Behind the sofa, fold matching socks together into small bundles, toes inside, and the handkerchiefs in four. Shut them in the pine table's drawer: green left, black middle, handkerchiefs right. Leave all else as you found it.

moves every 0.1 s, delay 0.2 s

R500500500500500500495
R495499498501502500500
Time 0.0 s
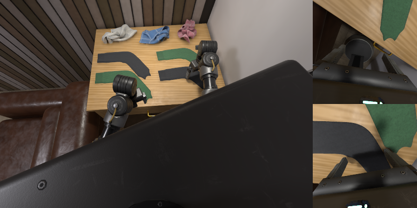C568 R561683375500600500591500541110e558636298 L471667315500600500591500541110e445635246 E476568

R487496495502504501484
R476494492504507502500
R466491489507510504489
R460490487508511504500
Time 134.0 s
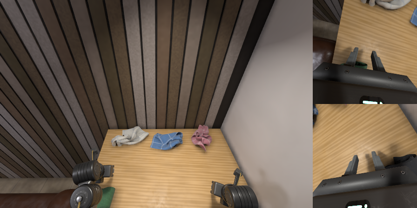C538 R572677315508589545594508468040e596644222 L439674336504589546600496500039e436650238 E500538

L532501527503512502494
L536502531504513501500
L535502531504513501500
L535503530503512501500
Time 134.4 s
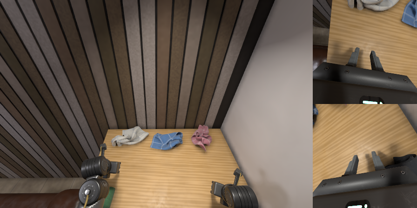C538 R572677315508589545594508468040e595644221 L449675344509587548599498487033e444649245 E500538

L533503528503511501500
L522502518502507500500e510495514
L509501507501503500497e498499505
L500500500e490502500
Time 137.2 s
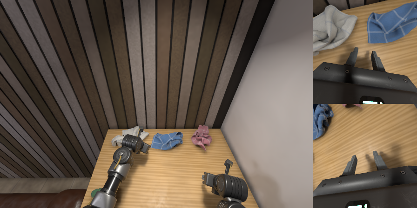C538 R561675329498586551596515478048e566650230 L479680373519584552589507456039e447642269 E500538

R469499536503495501500 L476491474503497501500
R468500535503496500500 L479492474504498500500
R468501535503496500500 L482493474503498500500
R468502535502496501500 L484494474503498500500
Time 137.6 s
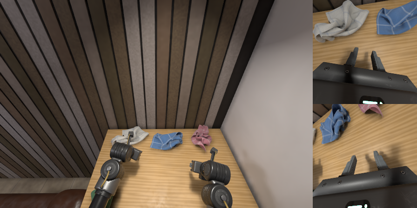C538 R549674345493584554598517486051e558649243 L468676362515581556592510462039e440647256 E500538

R467502534502496501500 L485494476503498500500
R467502534502497500500 L486495477503498499500
R467503534502497500500 L488495479503498499500
R468504535502497499500e492489533 L489496480
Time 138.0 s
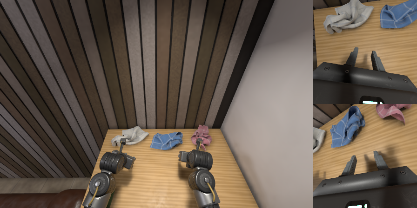C538 R536676359489582556598518492051e551647255 L462673352513579560593511465039e435649245 E500538

R470507535502498497500e497488536 L491496483502499499500
R472511535502500494500e504485541 L493497486502498499500
R474516533501501490500e499480544 L495498489502498499500
R477518532501502487500 L494498490502498499500
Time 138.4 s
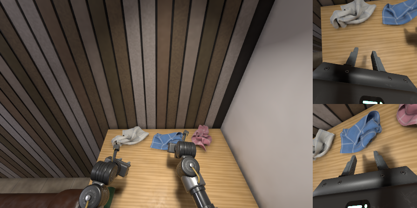C538 R523678373490581558599515495051e549641270 L458671344513577563594511467039e434650236 E500538

R482516526501503487500 L496498493
R489512518501503490500 L497499496501499499500
R495506509501502494500
R499502502
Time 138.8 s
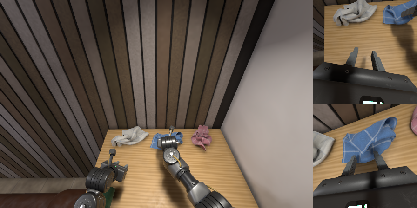C538 R514685385506580559600499492051e543632285 L456671341513575565595511469039e433650231 E500538

L501499499
hold
R500500500
R500501501500501499508
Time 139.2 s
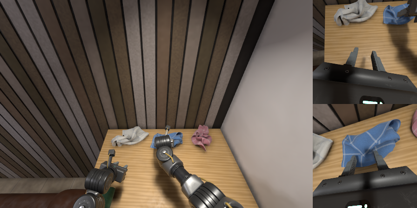C538 R513686387509580560600495491051e542630287 L456671340513575565595510470039e432650231 E500538

R500502504501504497500
R499502504501505496500e495491511
R499500503e508495511
Re520499510
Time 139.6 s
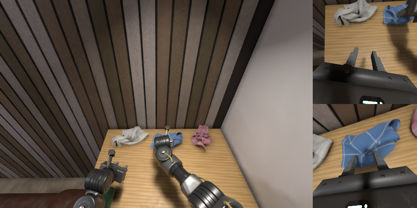C538 R513686388514579560599492487059e540628289 L456671340513575565595510470039e432650231 E500538

Re524498510
Re523496511
Re522494511
Re520493512
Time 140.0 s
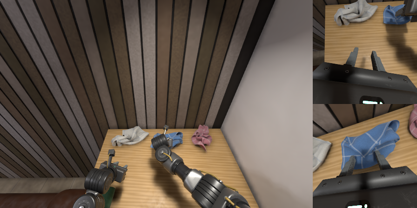C538 R513686388515578560599491486059e548627293 L456670340513575565595510470039e432650231 E500538

R499500500500500501510e517491513
R500503503500502498500e502488513
R500507508502506495500e478482513
R499510511502507495500e465481511
